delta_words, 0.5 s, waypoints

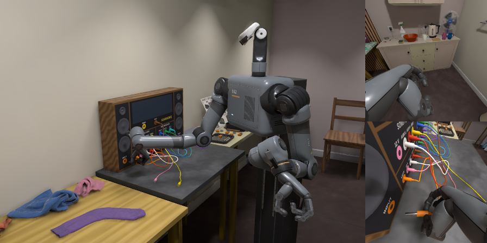R -277 648 1558, -50 87 2, 70 38 60, 0, tips 16 33 108, 25 56 109, 6 45 64, -14 43 56. L 310 490 756, -35 84 -42, -88 -13 46, 11, tips 18 -27 108, 26 -65 109, 6 -44 75, -13 -40 67. Base. Camera 702, 0 25 97, 100 1 0

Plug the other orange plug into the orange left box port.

R left 18 down 10 away 14 cw 6 close 1t502506498i500494497m500500500r500500500 L right 0 close 1t500500500i500500500m500500500r500500501
